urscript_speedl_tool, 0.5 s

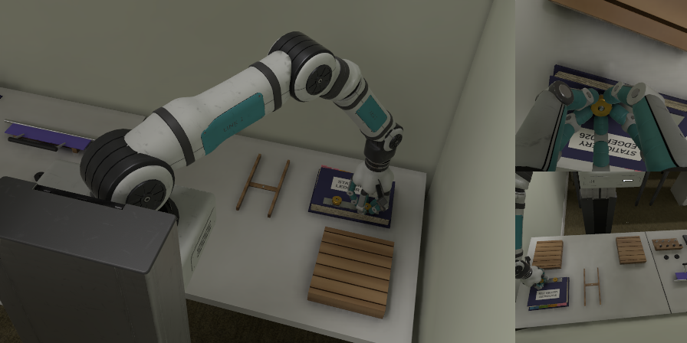R 316 1082 1002, 0 100 0, -62 0 79, 21, tips 0 -18 146, 18 -6 146, 11 15 147, -11 15 147, -17 -6 146. Base. Camera 1135, 2 69 72, 100 -2 0

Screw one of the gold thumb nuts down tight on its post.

speedl(in_tool([0.001, 0.001, 0.000, 0.00, 0.01, 1.94]), a=5)
rq_move(246)
set_thumb([0.000, 0.000, 0.000])
set_index([0.000, 0.000, 0.000])
set_middle([0.000, 0.000, 0.000])
set_ring([0.000, 0.000, 0.000])
set_little([0.000, 0.000, 0.000])
set_base([0.000, 0.000, 0.000])
